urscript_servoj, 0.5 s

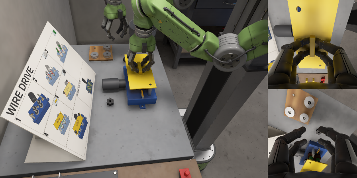R joints -8 -24 74 64 118 150 -78, 453 -143 141, 0 0 -100, -91 -42 0, 30, tips 19 -23 147, 18 23 146, -18 23 146, -18 -23 146. L joints -21 -33 64 87 105 165 126, 373 83 134, 0 0 -100, -100 1 0, 7, tips 18 11 146, 18 -12 146, -18 -12 146, -18 12 146. Torso joints 811. Base. Camera 498 650 635, -13 -66 -74, -99 13 6
servoj([-0.1456, -0.4253, 1.2915, 1.1193, 2.0570, 2.6244, -1.3671]) # right
rq_move(194) # right
set_thumb([0.019, -0.023, 0.147]) # right
set_index([0.018, 0.023, 0.146]) # right
set_middle([-0.018, 0.023, 0.146]) # right
set_ring([-0.018, -0.023, 0.146]) # right
servoj([-0.3743, -0.5768, 1.1219, 1.5249, 1.8253, 2.8802, 2.1935]) # left
rq_move(241) # left
set_thumb([0.018, 0.011, 0.146]) # left
set_index([0.018, -0.012, 0.146]) # left
set_middle([-0.018, -0.012, 0.146]) # left
set_ring([-0.018, 0.012, 0.146]) # left
set_torso([0.811])
set_base([0.000, 0.000, 0.0000])

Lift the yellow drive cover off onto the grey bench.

set_thumb([0.019, -0.023, 0.146]) # right
set_index([0.018, 0.022, 0.147]) # right
set_middle([-0.018, 0.024, 0.146]) # right
servoj([0.0002, -0.4928, 1.1717, 1.3726, 1.8950, 2.8063, 1.8891]) # left
rq_move(255) # left
set_thumb([0.018, -0.019, 0.126]) # left
set_index([0.018, 0.031, 0.115]) # left
set_middle([-0.018, 0.029, 0.116]) # left
set_ring([-0.018, -0.030, 0.116]) # left
